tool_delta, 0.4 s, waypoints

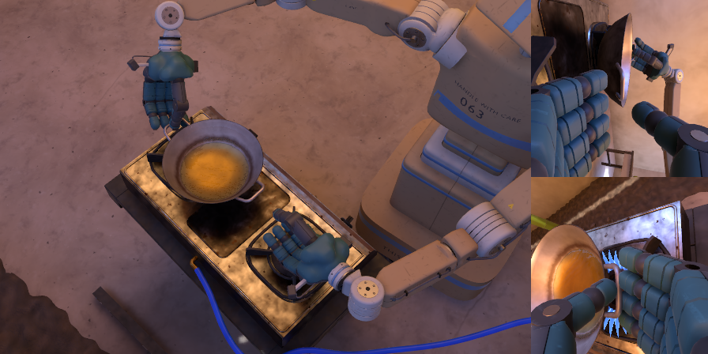R -262 1281 910, -2 69 -72, -56 59 58, 0, tips 0 -16 180, 43 10 183, 14 10 183, -14 10 183, -43 10 183. L 29 1264 595, -64 19 75, -14 -98 13, 27, tips 0 29 180, 43 -24 183, 14 -24 183, -14 -24 183, -43 -24 183. Camera 1982, -1 87 50, 100 1 0

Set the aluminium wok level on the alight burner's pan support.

R506511488499500499499t500520491i500493497m500491496r500493497l500493497 L502516481499499501499t500500500i500501500m500501500r500501500l500501500
